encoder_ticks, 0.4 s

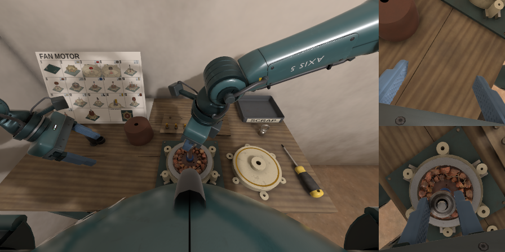R joints 119 24 -113 125 -81 52 28, 338 0 164, 10 27 -96, 93 -36 0, 33. L joints 106 95 -111 128 -73 64 -44, 335 290 132, 14 -49 -86, -95 -30 2, 88. Torso joints 385. Base. Head 0 49. Camera 107 0 490, 66 0 -75, 0 -100 0
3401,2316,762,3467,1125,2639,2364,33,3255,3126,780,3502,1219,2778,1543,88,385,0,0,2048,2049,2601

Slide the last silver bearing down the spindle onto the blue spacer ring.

3391,2309,752,3467,1104,2631,2375,0,3255,3125,780,3501,1220,2778,1543,88,384,0,0,2048,2049,2601
